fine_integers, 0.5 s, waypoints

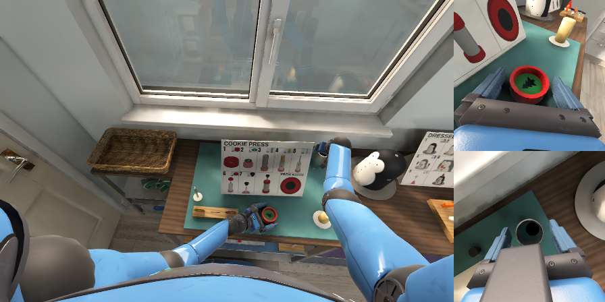R 700 -460 137, 47 -17 -87, -34 -94 0, 80. L 390 -178 30, 39 -84 -37, -91 -43 0, 94. Base. Camera 103 5 932, 58 4 -81, 7 -100 0
70008,-46011,13714,29100,-5119,7737,8000,38971,-17779,3030,18577,-11785,12525,9400,0,0,0

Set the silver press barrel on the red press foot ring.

69976,-46053,13673,29082,-5130,7864,3037,39010,-17788,3054,18578,-11785,12522,5180,-9,4,3
